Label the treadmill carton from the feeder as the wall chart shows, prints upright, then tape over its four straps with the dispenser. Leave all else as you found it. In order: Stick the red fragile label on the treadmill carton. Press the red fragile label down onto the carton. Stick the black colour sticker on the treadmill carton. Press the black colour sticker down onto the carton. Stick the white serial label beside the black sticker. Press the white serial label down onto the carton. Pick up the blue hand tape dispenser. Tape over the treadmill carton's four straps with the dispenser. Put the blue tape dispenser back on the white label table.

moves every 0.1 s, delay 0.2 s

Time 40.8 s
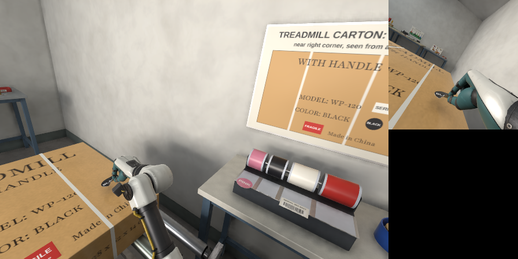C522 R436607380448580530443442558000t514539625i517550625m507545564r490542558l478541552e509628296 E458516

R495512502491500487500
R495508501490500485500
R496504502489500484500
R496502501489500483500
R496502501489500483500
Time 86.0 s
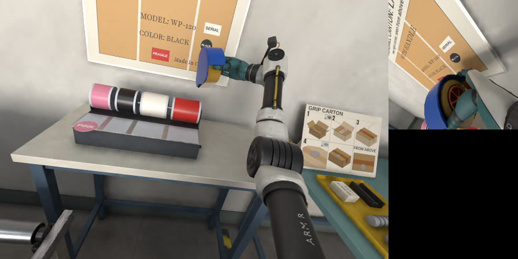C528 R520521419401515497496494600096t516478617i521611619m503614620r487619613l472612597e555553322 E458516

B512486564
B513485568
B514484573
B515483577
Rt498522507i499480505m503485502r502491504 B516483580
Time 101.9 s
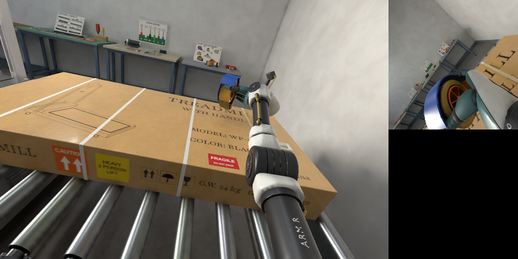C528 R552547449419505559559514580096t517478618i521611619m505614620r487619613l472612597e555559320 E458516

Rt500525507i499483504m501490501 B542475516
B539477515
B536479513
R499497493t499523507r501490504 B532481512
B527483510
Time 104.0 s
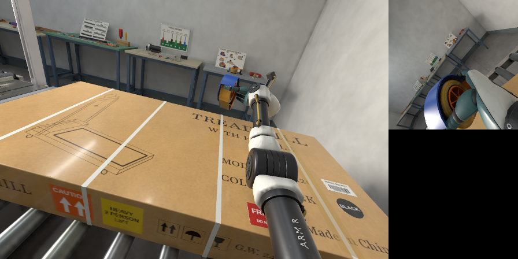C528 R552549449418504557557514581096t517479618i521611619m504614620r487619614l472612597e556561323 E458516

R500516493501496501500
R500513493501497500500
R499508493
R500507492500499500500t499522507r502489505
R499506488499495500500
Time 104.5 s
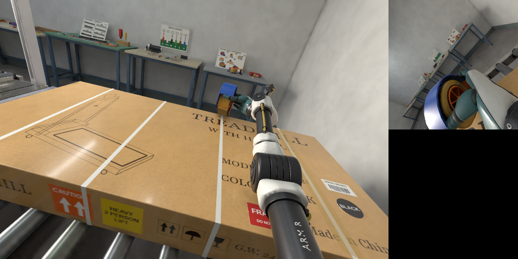C528 R553558447415503552552512585096t517479618i522611619m505614620r487619614l472612597e558563322 E458516

R499505483499490500500
R499504478498486501500r499487505
R500504477498486501500
R500503482497490501500
R499503489t501522507i497484504m498488502r498487505
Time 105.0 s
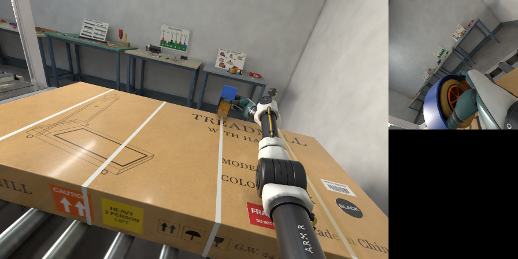C528 R553559443410502543543509590096t516478618i524611619m507614620r490620614l472612597e562564322 E458516

hold
hold
hold
hold
Rt502522507 B498503500
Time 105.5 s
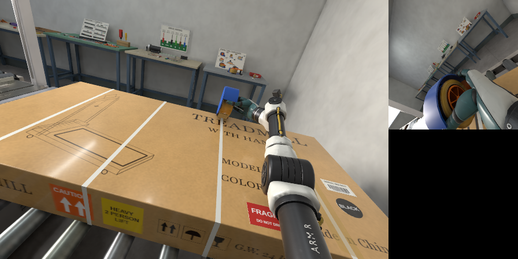C528 R553559439406502535535509593096t517478618i524611619m506614620r489619614l472612597e564562321 E458516

B491510500
B481521501
B472533501
B465541501
B461546501
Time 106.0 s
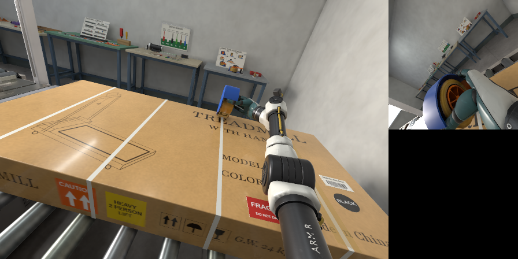C529 R553558439406502535535509593096t519478618i524611619m507614620r490619614l472612597e564561322 E458516

R497503493 B459547501
B461546501
B466539501
B473531501
B482521500
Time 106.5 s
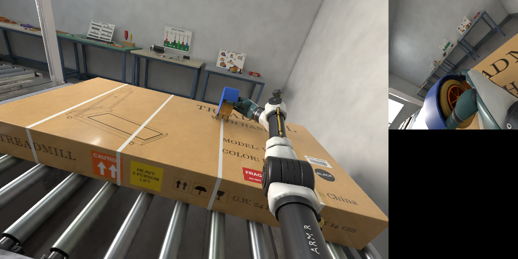C528 R553558439406503535535509593096t518478618i523611619m506614620r488619614l472612597e565563325 E458516

B491511500
B494508500
B488515501
B477527500
Rt498533509m497492500r498494503 B469538500
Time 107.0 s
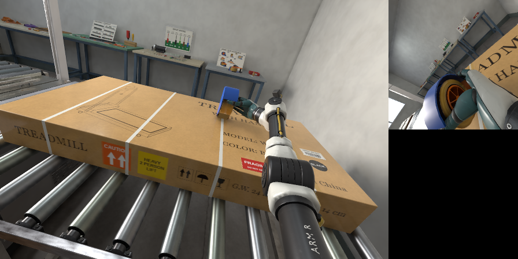C529 R553559439407502536536509593096t520478618i525611619m507614620r490619614l472612597e564562320 E458516

B463545501
B461548501
Rt502531508r499491504 B461548500
Rt503529507i497481505m498488502 B465543500
B470536500
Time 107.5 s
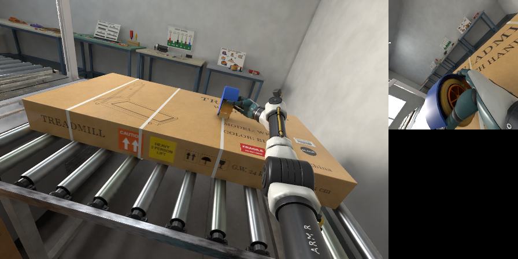C528 R553558439406503535535509593096t517481619i523613618m506616618r489622613l472612597e565563325 E458516

R498504498 B479526500
B488514500
B494507500
Rt503527507i497480505r499489504 B490511500
B481522500
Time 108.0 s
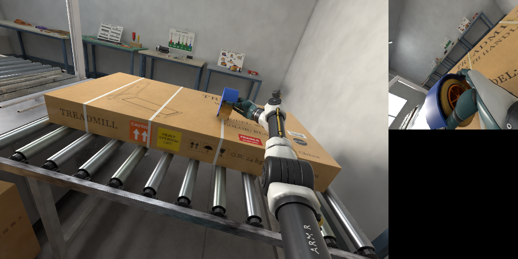C528 R553559440407502535536509593096t519481619i524613618m506616618r489622613l472612597e564563322 E458516

Rt498530508i496482506m498490502r498493503 B471533500
B465541500
B460546500
B459547500
B461545500
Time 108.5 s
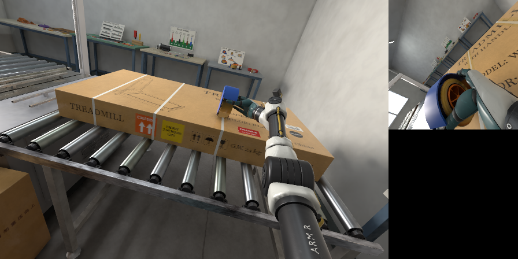C528 R553558439406503535535509593096t518481619i524615618m506617618r489623612l472612597e565563324 E458516

Rt502529507i497479506 B466540500
B473531500
B482521500
hold
hold
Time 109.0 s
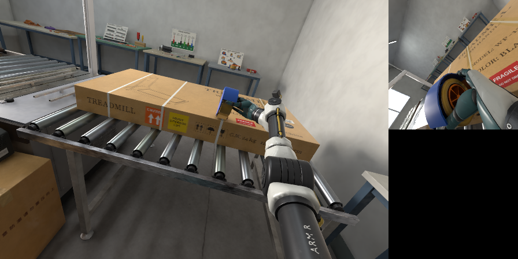C528 R552558440406502535535509593096t518482619i523615618m506618618r488623612l472612597e565563324 E458516

hold
hold
Rt496529507i498479506m498489502r500492503
hold
Rt495529507
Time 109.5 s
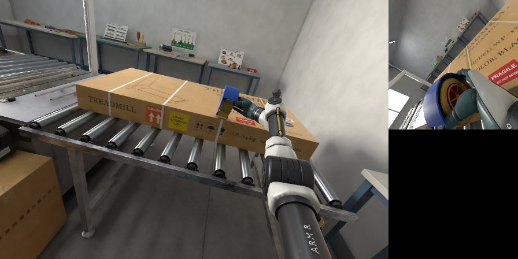C528 R553558440406502535535510593096t522482619i523615618m506617619r488622612l472612597e564562322 E458516

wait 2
R499494497500500500500t495528507r501493503
R499491496
R499485496
R499481494
R499477497500503501500
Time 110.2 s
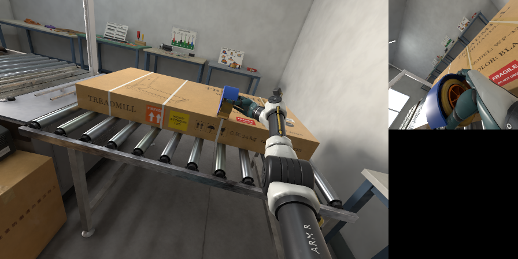C528 R553557439406503535535510593096t516482619i522615618m504617618r488623612l472612597e564562321 E458516

R499482501498507500500
R499486509498512500500
R500490513498515500500t502528507i500479506m501488502r501491504
R500488514500516501500
R499486511501514500500
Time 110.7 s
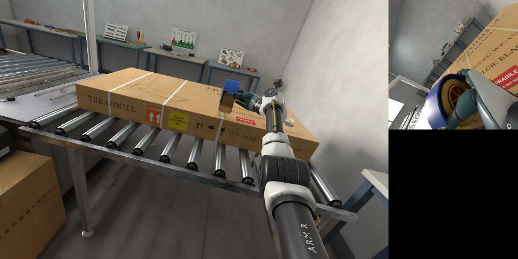C528 R553550443411503545545512589096t516482619i522615618m504617618r488623611l472612597e562562322 E458516

R499488505501510500500
hold
Rt502527507
hold
hold
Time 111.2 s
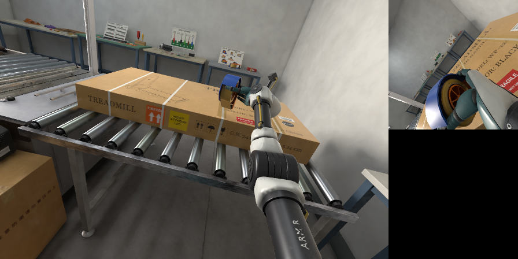C528 R554547448419503559558512580096t516482619i522615618m504617618r488623611l472612597e556561323 E458516

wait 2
B502499500
Rt503527507m500489502 B505498500
B509496500
B513495500
B517494500
B521492500
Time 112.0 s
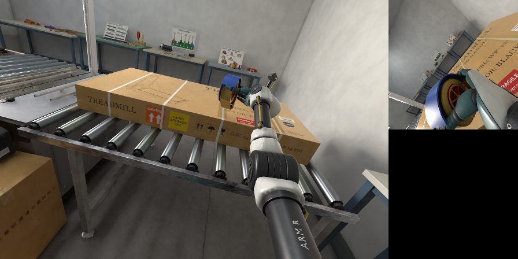C528 R554547448419503559558512580096t518482619i522615618m504617618r488623612l472612597e555561324 E458516

B525490500
B528489500
B531488500
Rt501527507r500490504 B534487500
B537485500
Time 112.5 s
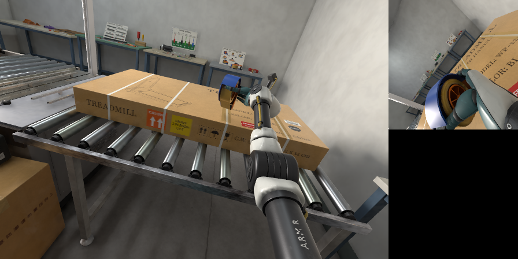C528 R553547448419503559558512580096t518482619i522615618m504617618r487623612l472612597e555561323 E458516

B540484500
B543483500
B545482500
B547482500
B549481500
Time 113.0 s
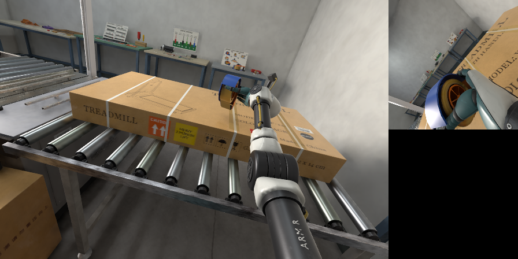C528 R554547448419503559558512580096t518482619i522615618m504617618r487622612l472612597e555561326 E458516

B551480500
B551480500
Rt500526507m501489502r502491504 B552480500
B552479500
B554479501
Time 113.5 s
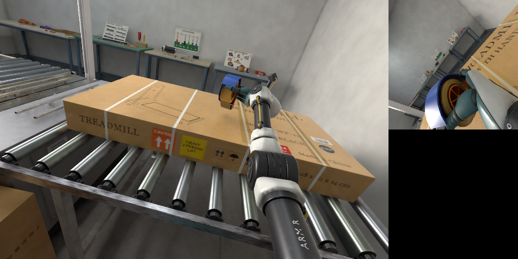C528 R554547448419503559558513580096t518482619i522615618m504617618r487622612l472612597e555561326 E458516

B554479500
B553479500
B551480500
B551480500
B550480500
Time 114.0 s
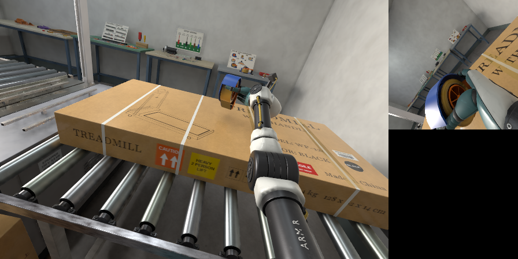C528 R554547448419503559558512580096t518481619i522615618m504617618r487622612l472612597e556561323 E458516

B549481500
Rr501490505 B547482500
B545482500
B542483500
Rt500526507r501489505 B540485500
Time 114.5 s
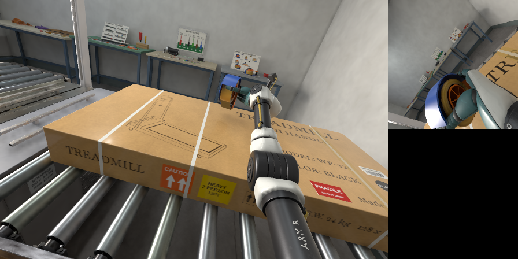C528 R554547448419503559558513580096t517481619i522615618m504617618r487623612l472612597e556561323 E458516

B537486500
B535486500
B531487500
B528489500
B524491500
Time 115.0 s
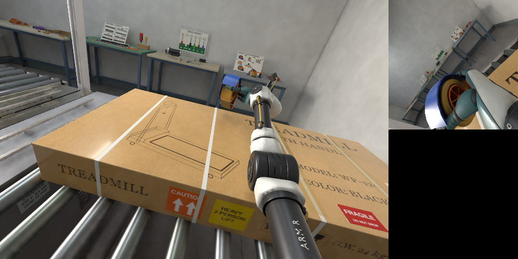C528 R554547448419503559558512580096t517481619i522615618m504617618r487622612l472612597e556561323 E458516

B521492500
B517493500
R499497494 B513495500
B510496500
hold
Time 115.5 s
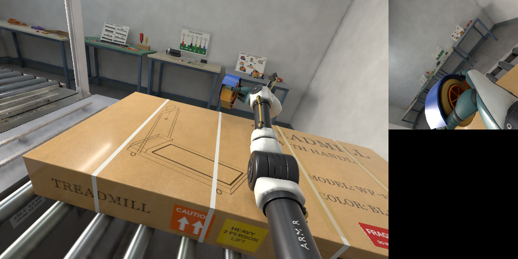C528 R554547448419503559558512580096t517481619i522615618m504617618r487622612l472612597e556561323 E458516

hold
hold
Rt501525507r501488505
hold
hold
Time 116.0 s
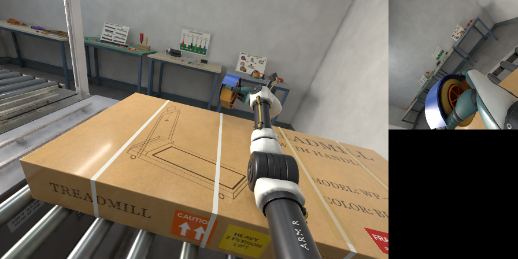C528 R554546448419503559558512580096t517481619i522615618m504617618r487622612l472612597e556562323 E458516

hold
hold
R497505497
R496514499500501500500
R494521501
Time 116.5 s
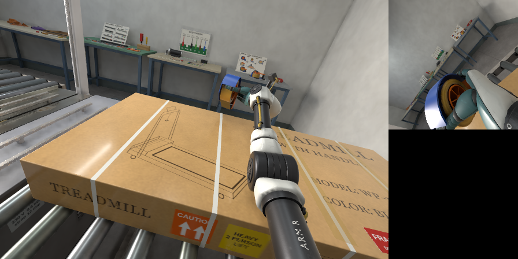C528 R554547448419503559558512580096t518481619i522614618m504617618r487622612l472612597e556562323 E458516

R494520501501502500500
R495517499
R496514497
R498510496
R498506495500499500500
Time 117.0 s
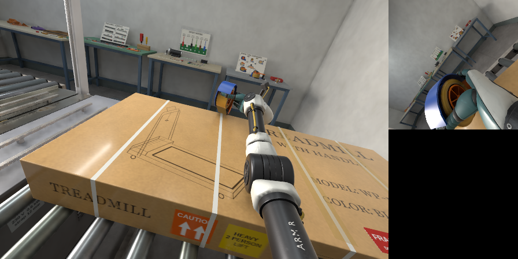C528 R552557451420503560560512579096t518481619i522614618m504617618r487622612l472612597e554564323 E458516

R498506490499494500500t498526507
R499506484499489500500
R499505479498486500500
R500504477498485500500t501525507r498488506
R499504475497484501500
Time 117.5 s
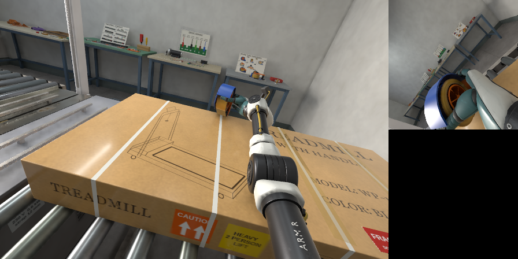C528 R551559448416502554553510584096t517481619i525614618m507617618r490622612l472612597e556563323 E458516

R500503475497485501500
R500503480497489501500t502525507i496480506r497486506
hold
Rt503525507
hold
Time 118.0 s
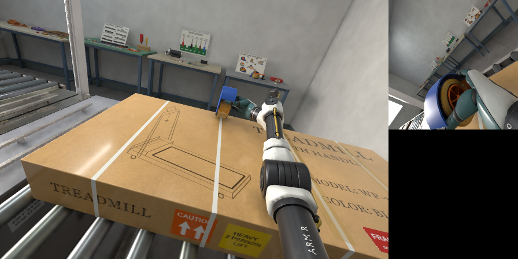C528 R551559440406503535535508593096t517481619i524614618m507617619r489622612l472612597e564565321 E458516

hold
hold
Rt503525506m498490501
hold
hold
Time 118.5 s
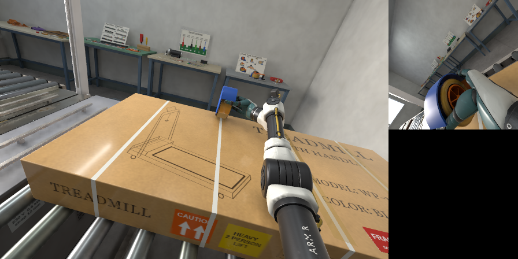C528 R551559439406503534535508593096t519481619i524614618m506617619r489622613l472612597e564564321 E458516

B498503500
B491511500
B481522500
B472533500
Rt502526508 B465541500
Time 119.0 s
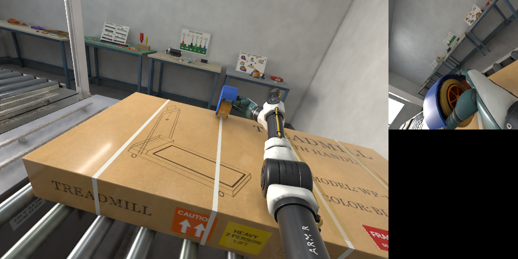C529 R551559439406503535535508593096t520481618i524613619m506616619r489621613l472612597e564564321 E458516

B461546500
B460547500
R499504495 B462545500
Rt501527507i498481505m499492501r499489505 B467539500
B475530500
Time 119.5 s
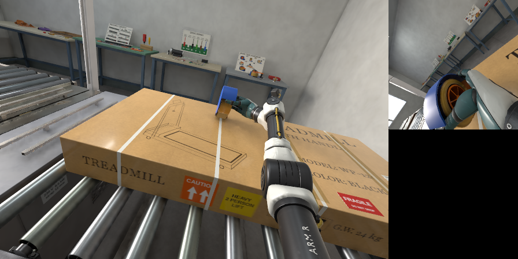C528 R551558439406503534534509594096t520479618i523613619m505616619r488621613l472612597e565564324 E458516

B484519500
B492509500
B493509500
R499504500 B485518500
B475530500
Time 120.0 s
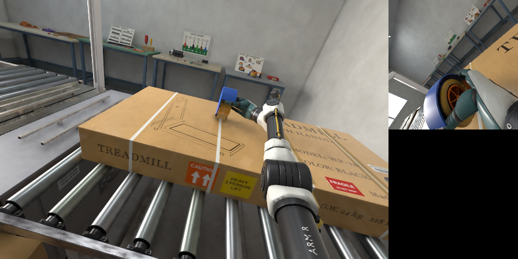C528 R551559439406502534534509593096t520481618i524613619m506616619r488621613l472612597e564565322 E458516

Rt498526508r497488505 B467539500
R498502491 B462546499
B461547499
B462546499
B466540500
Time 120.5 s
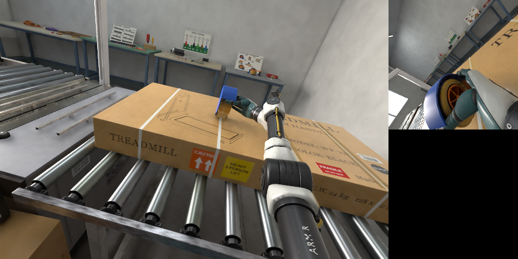C528 R551558439406503534534508594096t518479618i524613619m506616619r488621613l472612597e564564321 E458516

Rt502528508i498482505r499489504 B474531500
B483520500
B492510500
B493509500
Rr499490504 B486517500
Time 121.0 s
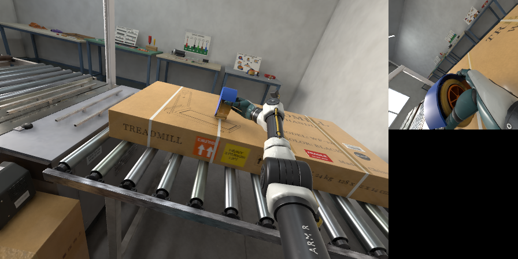C528 R551559440406502534534509594096t519479618i523613618m506616619r488621613l472612597e564564324 E458516

B476528500
Rt498529508r497491504 B467539500
B463545499
B460548499
B462545499
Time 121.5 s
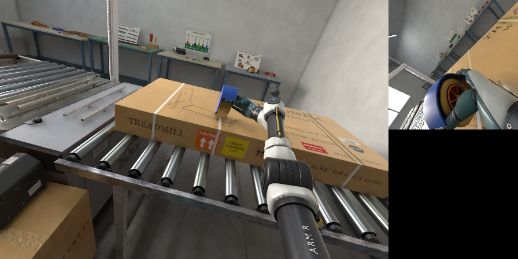C528 R551558439406503534534508594096t519479619i524613618m506616618r489621613l472612597e564563321 E458516

Rt502528507m498491502r499490504 B466540500
B473532500
B482522500
hold
hold
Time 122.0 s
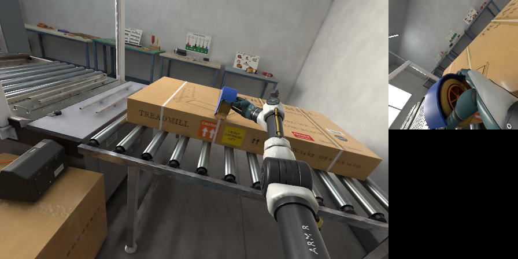C528 R551559440406502534534509594096t519481619i523613618m506616619r488621613l472612597e564564324 E458516

hold
Rt497527507m499491501r500491504
hold
Rt493527507
hold
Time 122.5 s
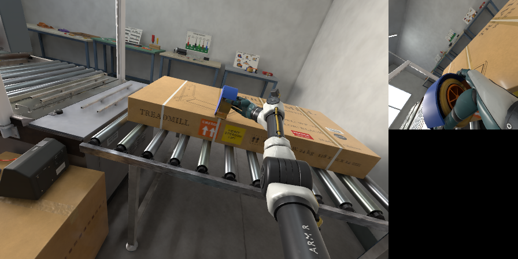C528 R551559439406503534534510593096t523481619i523613618m506616619r488620613l472612597e564563322 E458516

hold
R499494497500500500500t493528507r501491504
R499489496
R499482495
R499478494
R493481499498503501500
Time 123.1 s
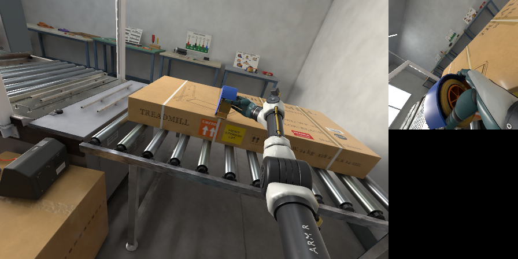C528 R551558439406503534534510593096t517481619i522613618m504616619r488621613l472612597e564563321 E458516

R485491505496506501500t501527507
R476501511495509500500
R473504514496510500500
R471502514497511500500
R471498512498510500500t502527507r501490504
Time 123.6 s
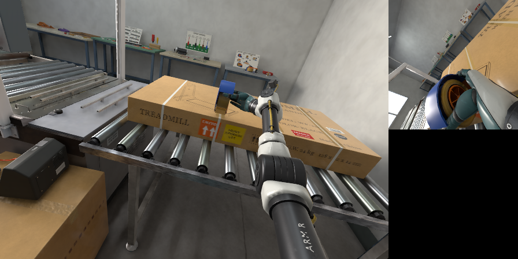C528 R547553442408504540540514591096t516482619i522613618m504616619r488622613l472612597e559563322 E458516

R469493508499509500500
R468490506501509500500
R468488504502508500500
R468486502503507500500
R469483500504505500500
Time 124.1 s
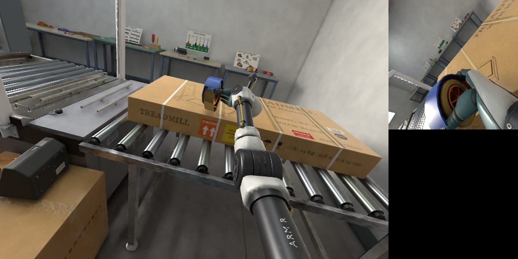C528 R532553451417506555555516582096t517481619i522613618m504616619r488621613l472612597e543563324 E458516

R470483497504504499500
R481487496
R492493496502501500500
R500496496
Rt502528507r501491504
